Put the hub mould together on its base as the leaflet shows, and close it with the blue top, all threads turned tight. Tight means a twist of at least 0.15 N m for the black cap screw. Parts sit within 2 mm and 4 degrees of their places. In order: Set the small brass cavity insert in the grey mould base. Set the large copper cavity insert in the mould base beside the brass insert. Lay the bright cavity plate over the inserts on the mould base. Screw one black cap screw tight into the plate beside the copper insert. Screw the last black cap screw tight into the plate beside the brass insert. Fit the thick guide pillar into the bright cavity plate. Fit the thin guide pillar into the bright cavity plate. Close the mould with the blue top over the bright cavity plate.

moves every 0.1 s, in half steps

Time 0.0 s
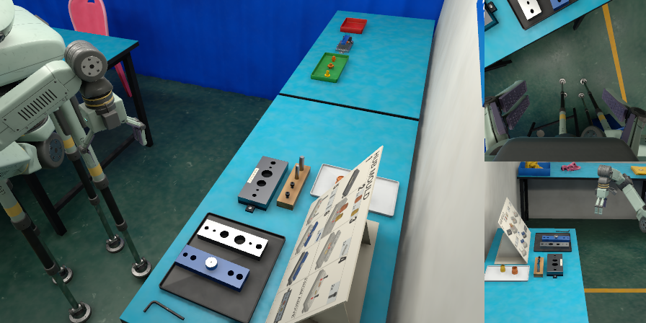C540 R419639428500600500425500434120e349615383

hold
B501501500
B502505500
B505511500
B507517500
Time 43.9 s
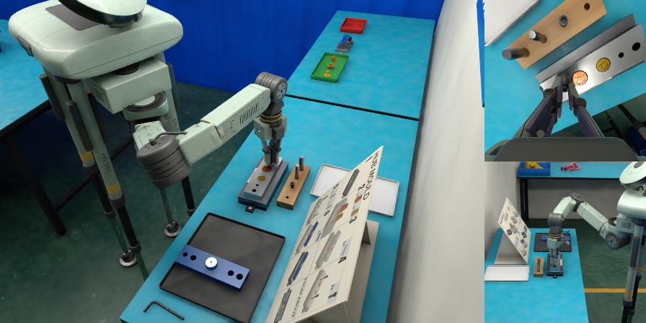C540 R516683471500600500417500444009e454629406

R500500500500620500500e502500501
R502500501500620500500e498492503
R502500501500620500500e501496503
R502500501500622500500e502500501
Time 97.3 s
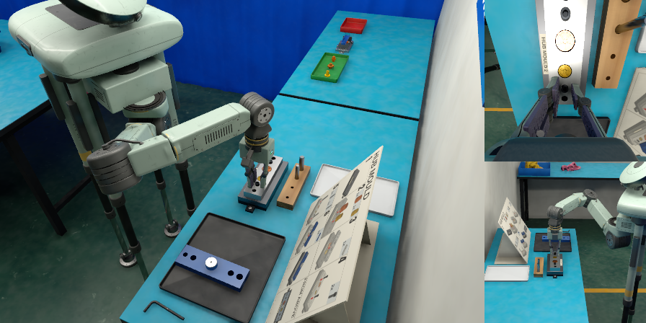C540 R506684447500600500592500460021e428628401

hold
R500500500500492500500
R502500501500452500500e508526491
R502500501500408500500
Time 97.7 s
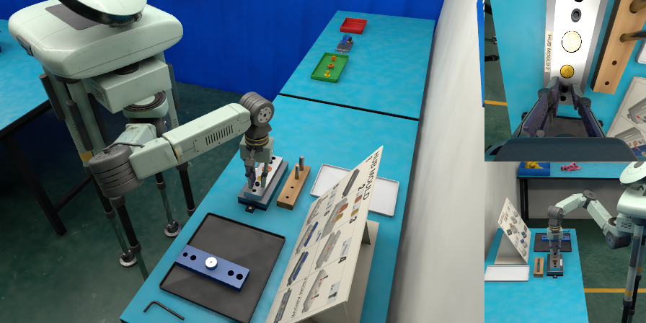C540 R506684447500600500598500482021e428630400

R500500500500382500500
R500500500500380500500
R499500502500380500500e509524493
R499500502500380500500e504508498
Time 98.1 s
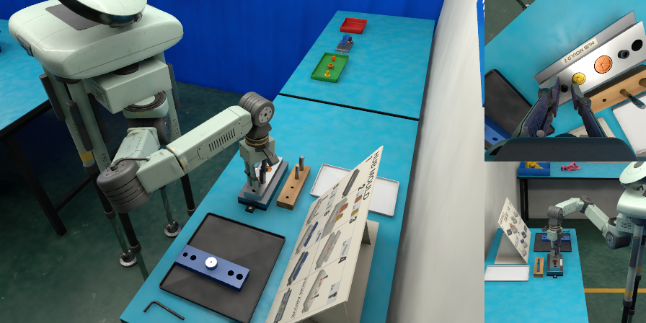C540 R506684447500600500578500563021e431638398

R499500502500380500500e502498501
R500500500500380500500e496490502
R498500499500380500500e497498501
R498500499500380500500e498502499
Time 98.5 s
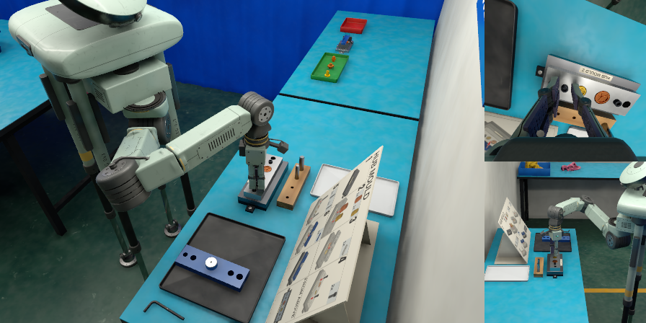C540 R506684447500600500502500600021e431638398

R500500500500380500500e501506498
R500500500500378500500e497496501
R500500500500380500500e498502499
R498500499500380500500e497498501
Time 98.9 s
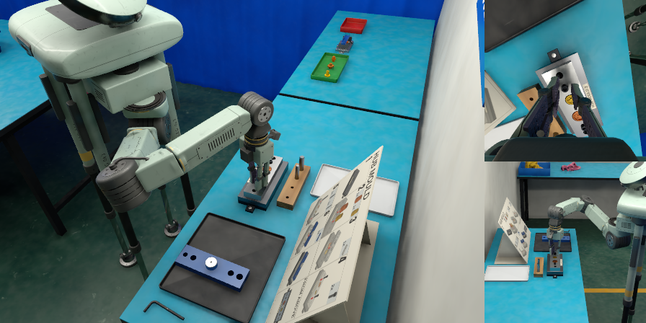C540 R506684447500600500424500566021e431638398

R498500499500378500500e498504499
R498500499500378500500e497496501
R500500500500378500500e501506498
R500500500500380500500e502500501
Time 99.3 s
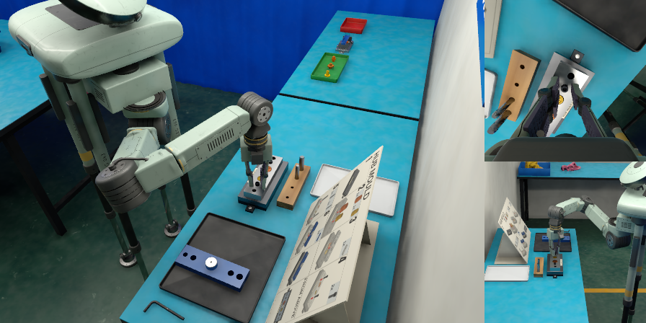C540 R505684447500600500401500484021e431638398

R501500498500378500500e499496502
R501500498500380500500e499494502
R500500500500378500500e504504500
R500500500500376500500e503504499
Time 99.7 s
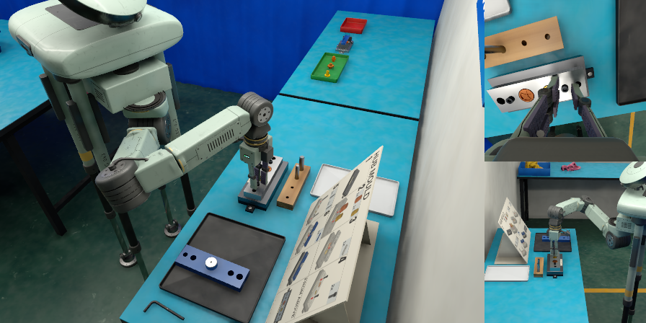C540 R506684447500600500448500415021e431638398

R501500498500376500500e502500501
R501500498500386500479e502500501
R502500501500428500500
R502500501500472500500
